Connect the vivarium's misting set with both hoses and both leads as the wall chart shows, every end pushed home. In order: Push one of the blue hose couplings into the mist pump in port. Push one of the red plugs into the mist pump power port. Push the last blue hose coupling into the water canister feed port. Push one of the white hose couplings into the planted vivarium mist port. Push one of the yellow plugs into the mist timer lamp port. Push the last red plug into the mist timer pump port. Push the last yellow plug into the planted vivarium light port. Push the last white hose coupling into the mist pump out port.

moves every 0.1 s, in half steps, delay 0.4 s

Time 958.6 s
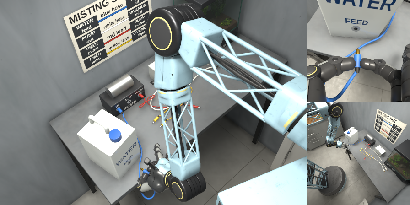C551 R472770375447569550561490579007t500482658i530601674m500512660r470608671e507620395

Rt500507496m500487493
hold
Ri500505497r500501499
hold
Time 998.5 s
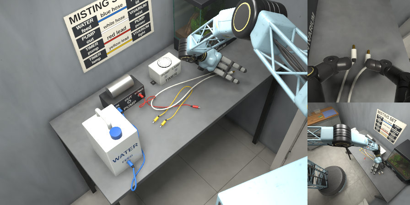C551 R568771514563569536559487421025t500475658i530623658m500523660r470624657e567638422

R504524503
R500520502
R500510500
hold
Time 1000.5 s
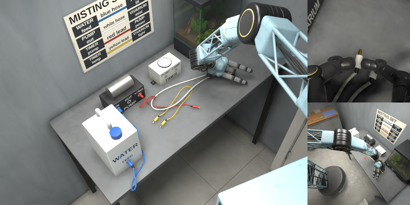C551 R572780518557569545571487431008t500482658i530623658m500514660r470624657e570642422

Rt500514492i500494504m500477485r500492506
Ri500495504r500492506
Ri500492505r500492506
Rt500515492i500492505
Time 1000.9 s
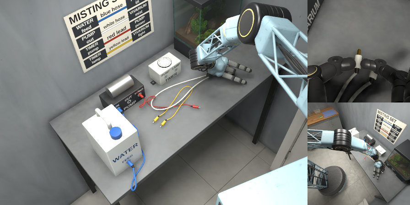C551 R572780518557569545571487431008t500482657i530615666m500513660r470619662e570643422

R500504500i500507495r500507494
Ri500513491r500512489
hold
Ri500508494r500509492
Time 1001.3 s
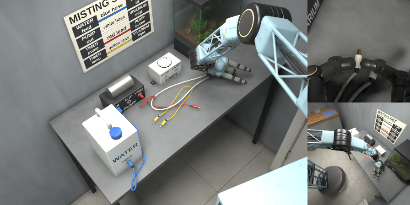C551 R572780517557569545571486431007t500482658i530606671m500513660r470617664e570643422

Ri500505496r500501499
Ri500505496r500498502
Ri500505496
hold
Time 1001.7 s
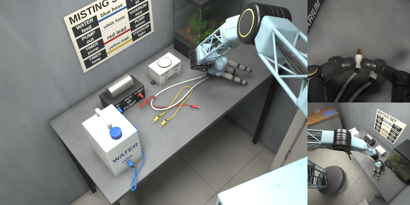C551 R572780518557569545571487431007t500483658i530618663m500513660r470627654e570642422

hold
hold
R504482501502494502500
R508462503502484502500
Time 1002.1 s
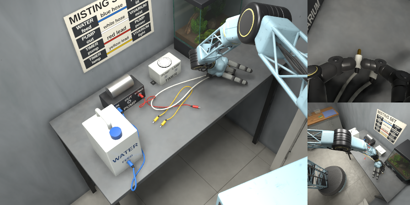C551 R572780518557569545571487431007t500483658i530623658m500513660r470626655e570642422

R510454510502466500500
R510464512500450502500
R512476512498448502500e522428502
R514486513498452502500e522448500
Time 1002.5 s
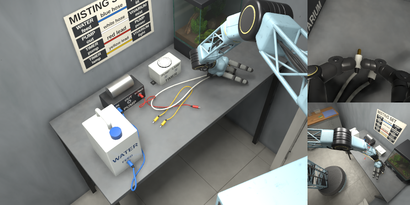C551 R573776518553569549575488435007t500483658i530624658m500513660r470626655e571636423

R510492512500454502500e538466501
R510494510500456502500e562480503
R513496508497456504500
R512496510497456504500
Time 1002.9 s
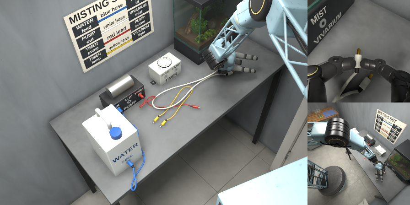C551 R574770521532570564593488466007t500482659i530624657m500512660r470626655e576622424

R512498512500454502500
R510498514499454504500
R509498516499452504500
R509498516499450504500
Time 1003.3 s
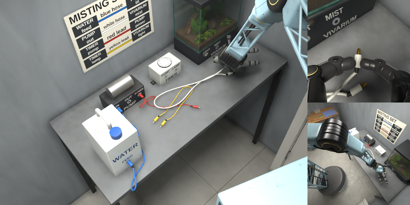C551 R576770523512571570599489494007t500482659i530624657m500512660r470626655e586618424

R507500519499452504500
R503498529499454504500
R498500536499456504500
R493500543501468504500
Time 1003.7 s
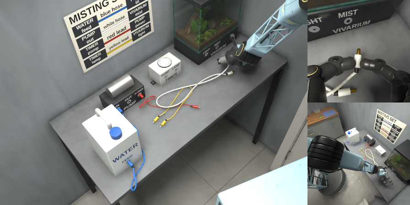C551 R577770526488572569595489528007t500482659i530624657m500512660r470626655e608620423

R482502548
R480502535502498502500
R487500516
hold
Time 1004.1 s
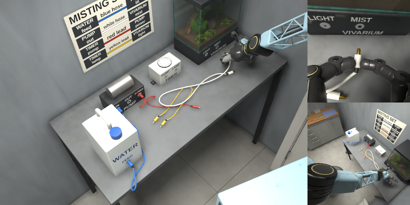C551 R576770532466573560581491557007t500482659i530624657m500512660r470626655e631634417

hold
hold
hold
hold
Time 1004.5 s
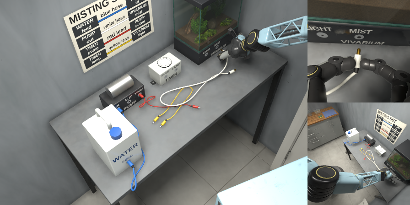C551 R572770537464572559580491560007t500482659i530624657m500512660r470626655e631644416

hold
hold
R492500511500498500500
R484500522500496500500
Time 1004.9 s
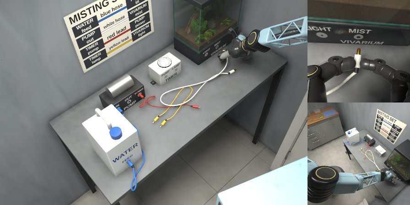C551 R573770537464572559580491560007t500482659i530624657m500512660r470626655e631644415

R479502525
R484500522500498500500
R487500516
R490500510
R493498507498500498500
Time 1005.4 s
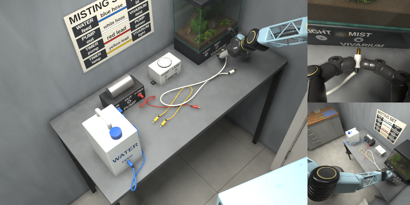C551 R570770540463572559579491561007t500482659i530624657m500512660r470626655e628648416

R495496507495500495500
R495496507495500495500
R495496507495502495500
R495496507
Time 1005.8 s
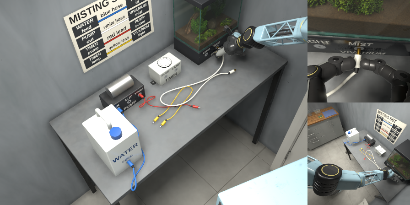C551 R568771543462572558578491562007t500482659i530624657m500512660r470626655e624650417

hold
hold
hold
hold
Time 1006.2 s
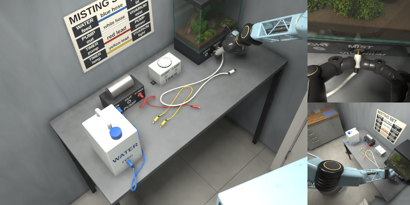C551 R567770544465575556578491562007t500482659i530624657m500512659r470626655e620647418

R500500502t500508495i500501499m500488493
Rt500499500i500499500m500499500
Ri500500501m500501500
R498500500t500499500
R500504498503504505500t500499500i500498502m500502500
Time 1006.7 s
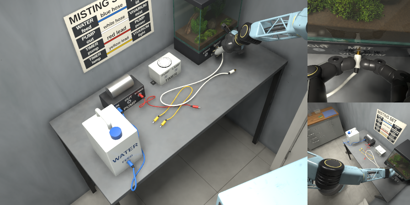C551 R567770544465576555578491561007t500482659i530624657m500512659r470626655e619647419

R507506495509508508500t500498500i500499501m500502500
R511508494512512510500t500495500m500505500
R510508492514514513500t500494499i500501499m500506500r500499501
R510510492512514510500i500501499
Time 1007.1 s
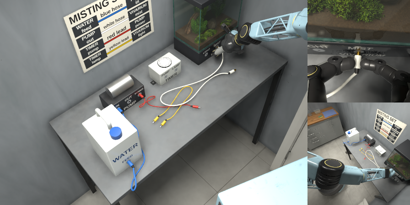C551 R567770544465575556579491561008t500481659i530625657m500513660r470626655e619647419

R507508495511512508500
R504504499507506505500t500501499m500502500
R500502498
Rt500503500
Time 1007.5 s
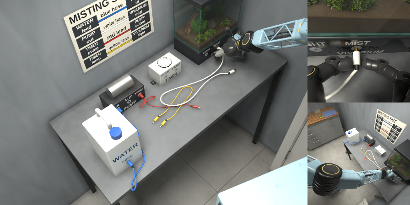C551 R569772543465567565585493553018t500477659i530624658m500518660r470626656e625649417

Rt500503500
Rt500501500m500499500
Rm500495500
hold
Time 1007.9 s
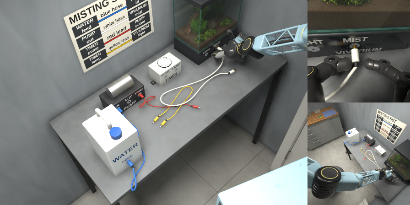C551 R570773543466564569587493549021t500476658i530624657m500520660r470625656e628652415

Rm500495500
Rm500495500
Rm500495500
Rm500495500
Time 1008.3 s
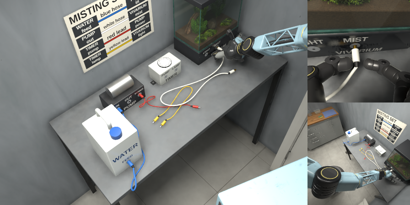C551 R570773543466564569587493549018t500477658i530624657m500518660r470625656e628652415

Rm500495500
Rm500495500
Rt500504499i500499501m500496498r500498502
Rt500510495i500494505m500489492r500494506
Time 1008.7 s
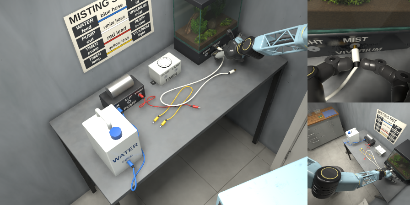C551 R570773543466564569587493549012t500477658i530624657m500512660r470625656e629652415

Rt500516492i500493506m500482486r500493506
Rt500517491i500492506m500479485r500493506
Ri500492506r500492506
Rt500517491i500492506m500478486r500492506
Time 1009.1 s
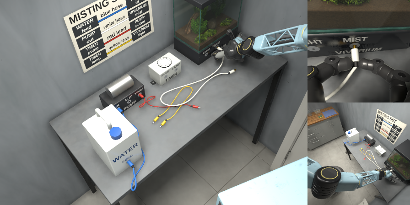C551 R570773543466564569587493549008t500478658i530623658m500509659r470624658e629652415

Ri500492505r500492506
R500498502500502500500i500492505r500492505
Rt500517491i500492505m500477485r500492505
R500500502t500517490i500492505r500493504
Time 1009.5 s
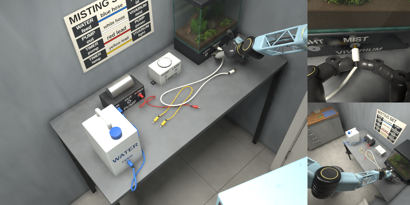C551 R570773543466564569587493549008t500478658i530614665m500509659r470616665e629652415

Ri500492505r500493504
Ri500493504m500476484r500494503
hold
Rt500518490r500496502
